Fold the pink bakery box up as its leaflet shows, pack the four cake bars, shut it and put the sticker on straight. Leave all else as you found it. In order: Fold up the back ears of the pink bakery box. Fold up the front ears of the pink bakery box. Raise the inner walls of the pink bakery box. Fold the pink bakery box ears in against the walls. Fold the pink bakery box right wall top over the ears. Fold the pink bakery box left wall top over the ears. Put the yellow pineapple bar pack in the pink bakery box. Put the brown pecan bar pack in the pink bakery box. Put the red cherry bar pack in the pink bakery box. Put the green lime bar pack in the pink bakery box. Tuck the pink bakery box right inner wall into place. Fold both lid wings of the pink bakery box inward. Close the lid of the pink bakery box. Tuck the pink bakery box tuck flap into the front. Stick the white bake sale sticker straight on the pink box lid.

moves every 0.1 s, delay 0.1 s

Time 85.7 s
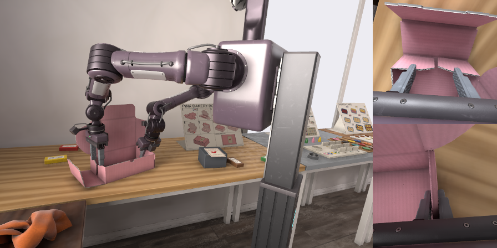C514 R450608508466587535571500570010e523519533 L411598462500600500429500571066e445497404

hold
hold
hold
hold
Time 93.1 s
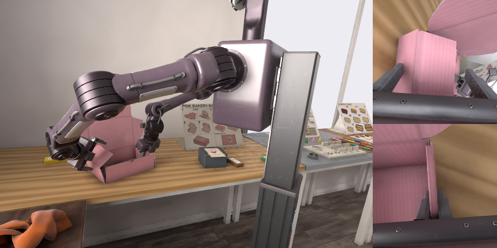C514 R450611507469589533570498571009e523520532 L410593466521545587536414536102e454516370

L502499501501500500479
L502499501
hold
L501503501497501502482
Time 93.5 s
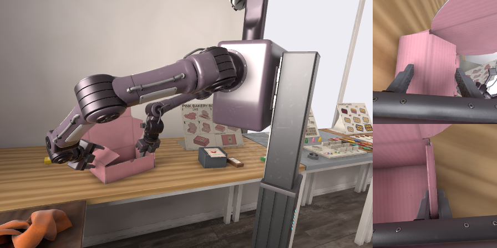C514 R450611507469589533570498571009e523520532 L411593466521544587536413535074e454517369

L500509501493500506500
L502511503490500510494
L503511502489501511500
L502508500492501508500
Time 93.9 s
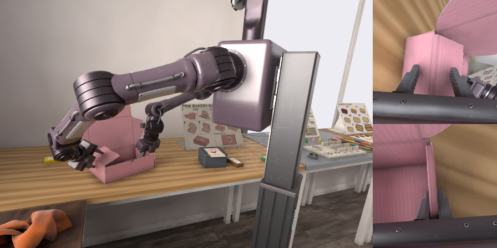C514 R450611507469589533570498571009e523520532 L410597466515556581545423545054e453513369

L501504499496500504500
L501502499
hold
hold
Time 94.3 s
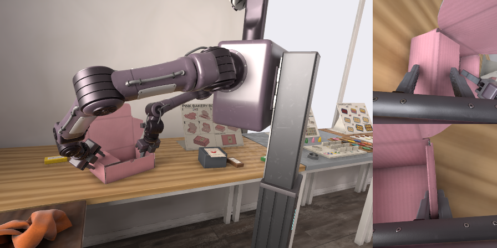C514 R450611507469589533571498571009e523520532 L410599466512561578549428549054e453512369

hold
L501504501495500504495
L501507502491500509490
L501505502491500510489
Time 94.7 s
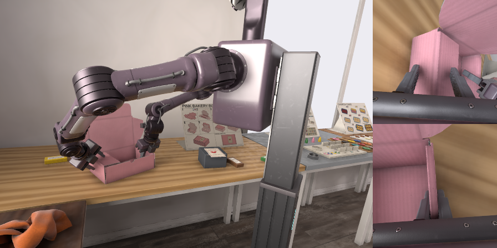C514 R450611507469589533571498571009e523520532 L411600466509565575552432552054e453511369

L501504500492500508500
L501502501493500507497
L500503500492500507490
L500504499490500509500
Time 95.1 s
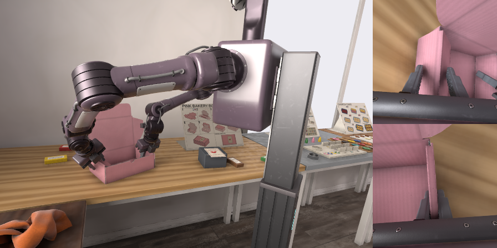C514 R450611507469589533570498571009e523520532 L410602466500575566560447560036e453509370

L500504501489500511500
L499506501490500511500
L499507502491500511500
L499507502491500510500
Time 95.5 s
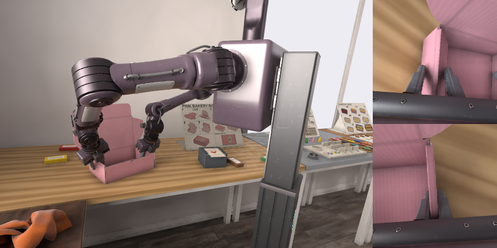C514 R450611507469589533570498571009e522520531 L410604466488583554567467566034e451508372

L498506502492500510500
L499506502492500510500
L500506501492499509500
L500507500492499508500
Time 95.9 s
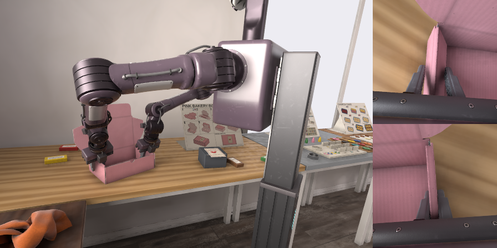C514 R450611507469589533570498571009e522520531 L410606467475586543571486569034e450508376

L500507500492500507466
L500504500494500505500
L500502500497500503500
L499501498
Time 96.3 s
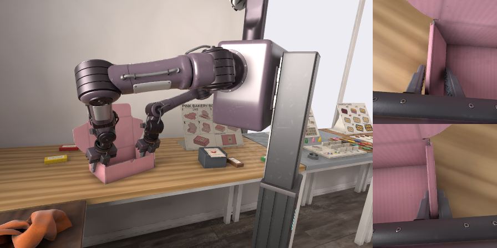C514 R450611507469589533570498571009e522520531 L409609467467588535571499570029e449509379

L498500498
L500500500
L500500500
hold
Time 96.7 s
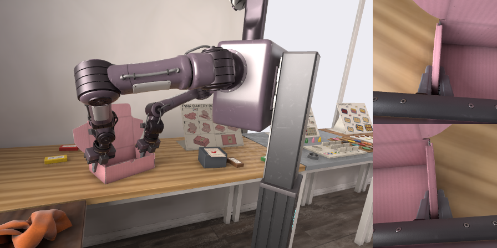C514 R450611507469589533570498571009e522520531 L408609465466588534571500571009e449509379

L500500500
hold
hold
hold
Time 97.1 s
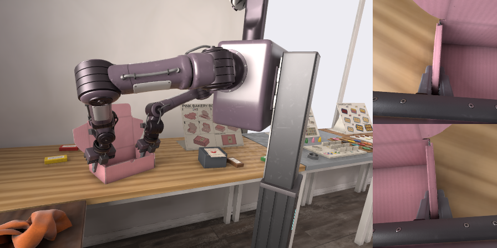C514 R450611507469589533570498571009e522520531 L408609465466588534571500571009e449509379

L499505499499500501506
L498510498498500502500
L498515498498500502500
L498519498
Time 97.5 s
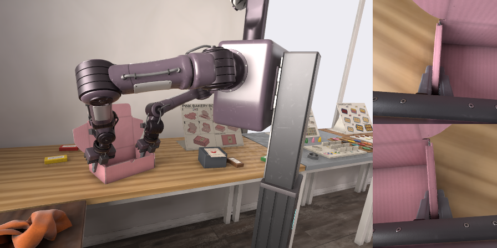C514 R450611507469589533570498571009e522520531 L408609465465588534571501571009e449509379

L499522497498500501506
L499524497
hold
L499520497
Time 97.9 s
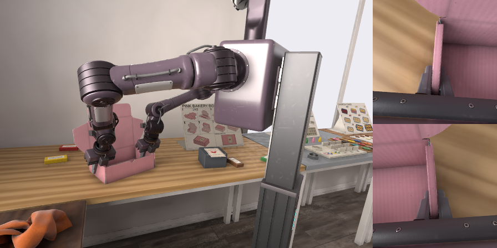C514 R450611507469589533571499571009e522520531 L408611465466588533571501571010e449510381

hold
hold
R500503502 L499510498
R500499500 L499502498
L499500498
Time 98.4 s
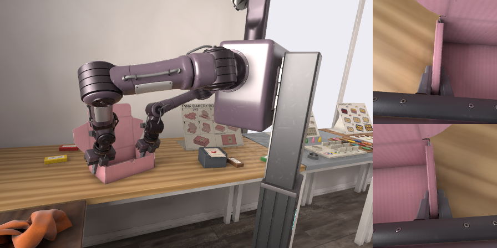C514 R450611507469589533571498571009e522520531 L408611465466588532571502571009e449510381

hold
hold
R501500501
R501500501
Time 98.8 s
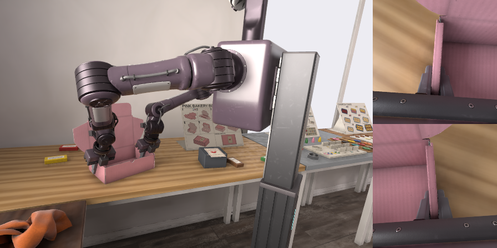C514 R450610507468588534571498571010e522520531 L408610465465588533571502570009e449510379

R501496501e495493493 L499497499e499495504
R501487501e495485493 L499489499e499487504
R501479501e497481494 L500480499e499482504
R503478501e498480495 L502478499e499480505
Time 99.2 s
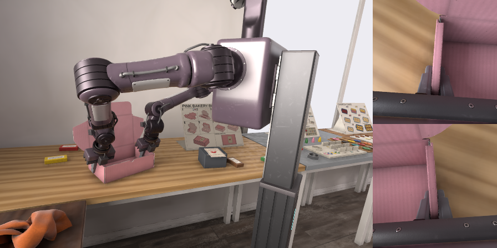C514 R449607507467588536571498571010e521514531 L407607465465587534571501570010e449504379

R504483502502500499500e498483495 L503482499e498483507
R503491502e497491495 L502491500
L500498500498500501500
hold
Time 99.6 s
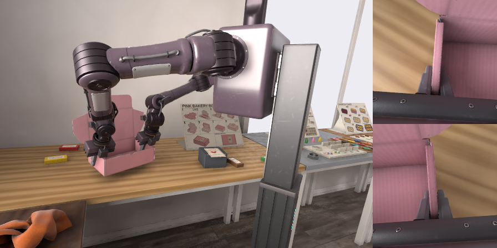C514 R450601507467587536571498571010e522509530 L407601465465587534571501570009e449499379

hold
hold
hold
B504502494
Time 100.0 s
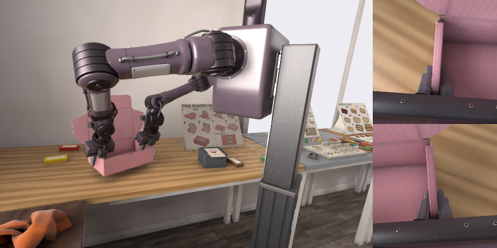C514 R450601507467588536571497571010e522509530 L407601465465587534571501570009e449499379

B512505480
B522508463
B530510449
B536512440
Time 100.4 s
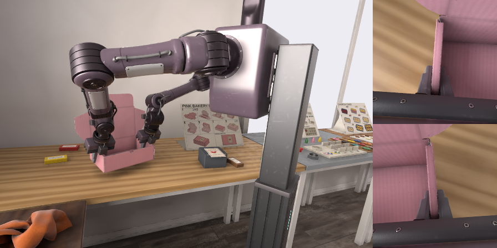C514 R450600515469587538575497566009e522509534 L404601475467587536575501566009e440500388

B538512437
B535512441
B529510450
L503496496 B521507463
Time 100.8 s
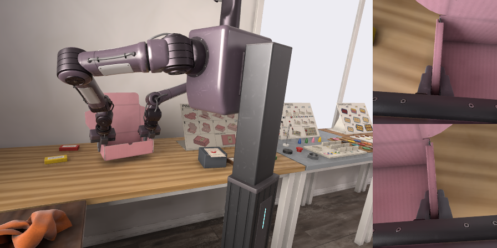C514 R449601544478588543587497550009e526509548 L397602515475588542587501549010e413499423

B512504480
B503504492
B499511492
B500522483
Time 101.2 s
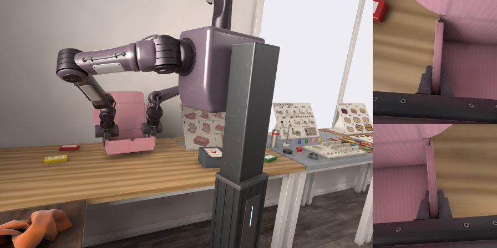C514 R451601551480588544590498544009e526509549 L397601525477587543590502544009e408499429

R499500500502501498500 B501533473
B502542466
R499501501 B503548462
B504550460
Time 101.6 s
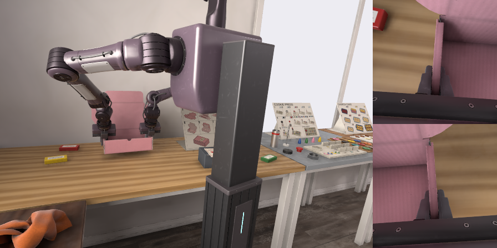C514 R447601549485587546593497536010e521509540 L391601528481587545593502536009e392499433

B503549460
B502546463
B502540467
B502531474
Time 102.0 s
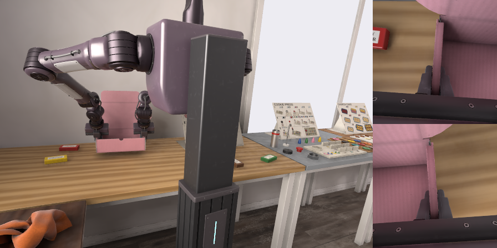C514 R442601548490587548597497525009e515509531 L384601533487587547597501524009e374499439

B501521483
B500509492
hold
hold
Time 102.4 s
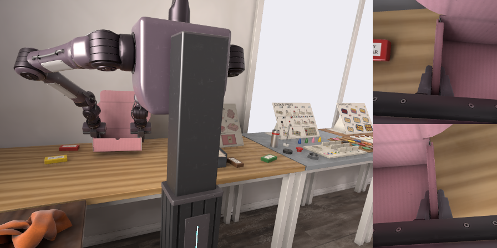C514 R440601548493587548598497520010e514509528 L381601536489587547598501520009e370499441

hold
hold
hold
hold
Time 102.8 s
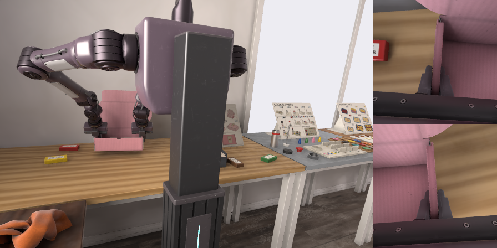C514 R441601548492587548598497521010e513509528 L382601536489587548598501520009e370499441

hold
hold
hold
R505500498501498500500 L506500494500498500500
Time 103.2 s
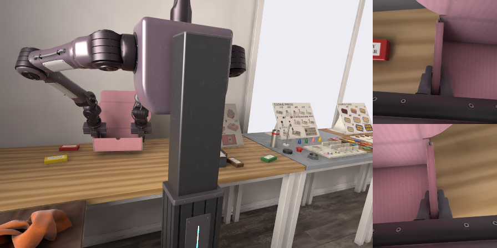C514 R441601548492587548598497521010e514509528 L382601536489587547598501520009e370499441

R510502497501496500500 L512502489500496500500
R514503495501494499500 L516502485499495501500
R516503495501493499500 L519502483499494501500
R517504495501493499500 L520503482499493501500
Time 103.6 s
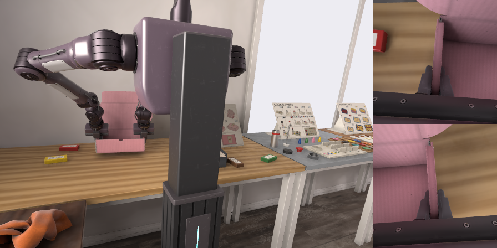C514 R445602547489587547596498527009e520509531 L387602531486587547596501526009e369501439

R516504495501493498500 L520504482499494501500
R516506496501493498500 L519505482499494501500
R514508496501494498500 L518507483500494501500
R510510498501496498500 L512509490499496501500
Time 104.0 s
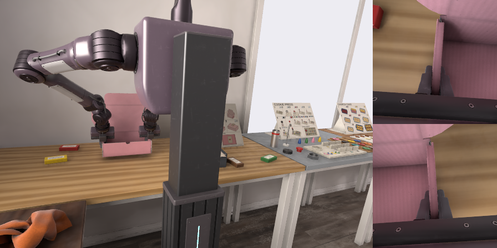C514 R451605545484587546593498537010e527507534 L396605523481587545593501536009e370503438

R505511499 L506511495
R502510500 L502511498
R501508500500500500524 L501509499500500500524
R501504499 L501504499
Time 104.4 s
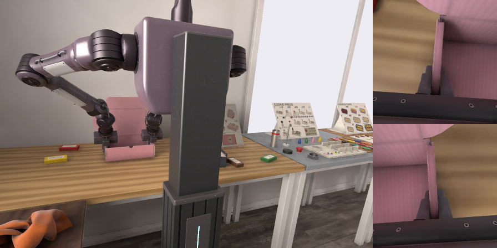C514 R453609545483588545592498540009e528509533 L398610522481587544592501538009e371505439

hold
hold
hold
L501501499501500501500
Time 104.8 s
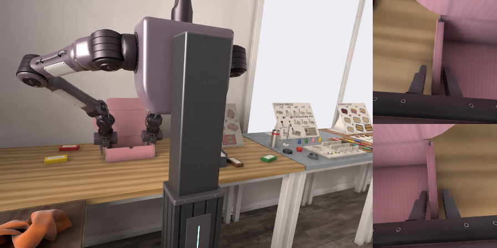C514 R453610545483588544592498540034e528509533 L398610522481588544592501538033e371506440

R501498499 L501498499
R501484499 L501484498
R502468498 L502468498
R503460494 L503461495e495484492
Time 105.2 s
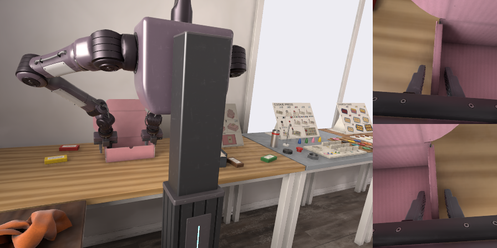C514 R453605545483588545592498540034e529506534 L398605521481588544592501538033e370503437

R505462491 L505462490e495483491
R505470490 L505469489
R505479491 L504478491
R503489495 L503489496
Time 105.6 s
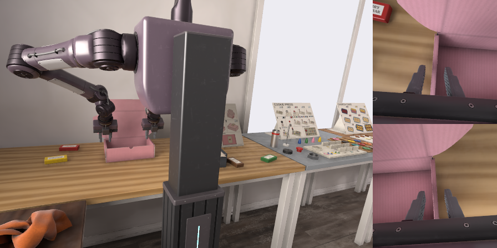C514 R455590541482587545592498540034e531501536 L399591517480587545592501538033e367497432

L501497499
hold
hold
hold
